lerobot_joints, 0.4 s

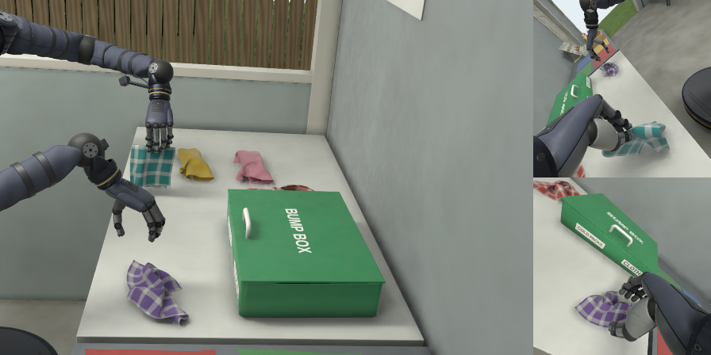R joints 28 46 -33 112 34 -76 35, 541 -251 128, 0 0 -100, 100 8 0, 53, tips 15 13 124, 21 81 125, 4 81 125, -13 81 121, -27 83 109. L joints 61 55 -67 96 102 -65 -53, 504 205 152, 0 0 -100, -10 99 0, 0, tips 15 -34 125, 25 -47 125, 4 -51 126, -13 -48 122, -27 -49 109. Torso joints 747. Base. Camera 773 -1542 832, 3 92 -39, 100 0 8
{"right_j1.pos": 28.4, "right_j2.pos": 46.1, "right_j3.pos": -32.8, "right_j4.pos": 111.9, "right_j5.pos": 34.4, "right_j6.pos": -75.7, "right_j7.pos": 34.9, "right_grip.pos": 55, "right_thumb_x.pos": 15.1, "right_thumb_y.pos": 13.0, "right_thumb_z.pos": 124.2, "right_index_x.pos": 21.1, "right_index_y.pos": 80.5, "right_index_z.pos": 125.2, "right_middle_x.pos": 4.1, "right_middle_y.pos": 80.5, "right_middle_z.pos": 125.1, "right_ring_x.pos": -12.7, "right_ring_y.pos": 80.9, "right_ring_z.pos": 121.4, "right_little_x.pos": -27.5, "right_little_y.pos": 83.2, "right_little_z.pos": 109.5, "left_j1.pos": 60.8, "left_j2.pos": 55.0, "left_j3.pos": -67.4, "left_j4.pos": 96.2, "left_j5.pos": 102.1, "left_j6.pos": -65.3, "left_j7.pos": -52.8, "left_grip.pos": 0, "left_thumb_x.pos": 15.4, "left_thumb_y.pos": -34.2, "left_thumb_z.pos": 125.5, "left_index_x.pos": 24.7, "left_index_y.pos": -47.2, "left_index_z.pos": 124.7, "left_middle_x.pos": 3.8, "left_middle_y.pos": -50.9, "left_middle_z.pos": 125.9, "left_ring_x.pos": -12.8, "left_ring_y.pos": -47.7, "left_ring_z.pos": 122.0, "left_little_x.pos": -27.4, "left_little_y.pos": -49.0, "left_little_z.pos": 109.3, "t1.pos": 747.1, "forward.pos": 0.0, "left.pos": 0.0, "turn_left.pos": 0.0}

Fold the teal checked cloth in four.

{"right_j1.pos": 28.4, "right_j2.pos": 46.1, "right_j3.pos": -32.8, "right_j4.pos": 111.9, "right_j5.pos": 34.3, "right_j6.pos": -75.7, "right_j7.pos": 34.9, "right_grip.pos": 55, "right_thumb_x.pos": 14.9, "right_thumb_y.pos": 12.8, "right_thumb_z.pos": 124.2, "right_index_x.pos": 21.0, "right_index_y.pos": 80.8, "right_index_z.pos": 125.2, "right_middle_x.pos": 4.2, "right_middle_y.pos": 80.6, "right_middle_z.pos": 125.1, "right_ring_x.pos": -12.6, "right_ring_y.pos": 81.0, "right_ring_z.pos": 121.4, "right_little_x.pos": -27.5, "right_little_y.pos": 83.3, "right_little_z.pos": 109.4, "left_j1.pos": 57.3, "left_j2.pos": 63.3, "left_j3.pos": -64.8, "left_j4.pos": 98.3, "left_j5.pos": 106.7, "left_j6.pos": -66.5, "left_j7.pos": -59.9, "left_grip.pos": 0, "left_thumb_x.pos": 17.2, "left_thumb_y.pos": -61.2, "left_thumb_z.pos": 115.3, "left_index_x.pos": 20.1, "left_index_y.pos": -36.9, "left_index_z.pos": 120.2, "left_middle_x.pos": 4.5, "left_middle_y.pos": -42.9, "left_middle_z.pos": 121.8, "left_ring_x.pos": -12.7, "left_ring_y.pos": -48.3, "left_ring_z.pos": 121.9, "left_little_x.pos": -27.5, "left_little_y.pos": -49.6, "left_little_z.pos": 109.3, "t1.pos": 747.1, "forward.pos": 0.0, "left.pos": 0.0, "turn_left.pos": 0.0}
